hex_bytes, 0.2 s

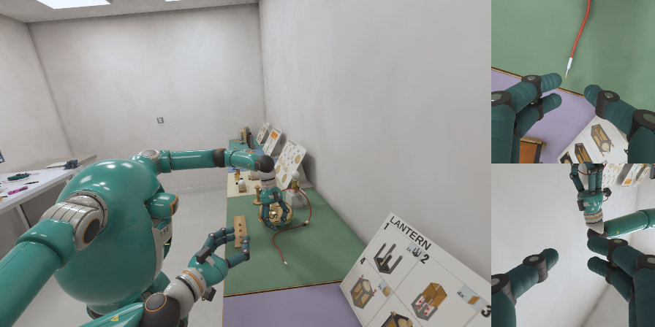R -54 345 473, 54 1 84, -84 -1 54, 28, tips 0 -23 146, 12 22 147, -12 22 147. L 76 483 726, 12 97 -23, 91 -2 41, 22, tips 0 20 146, 12 -19 146, -12 -19 147. Base. Camera 643, -3 30 95, 100 10 0

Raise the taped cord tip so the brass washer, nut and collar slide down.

800800800800800800C6A80080080080080080080080080084481FA4F827946850D42800800800800800800800800800800800800
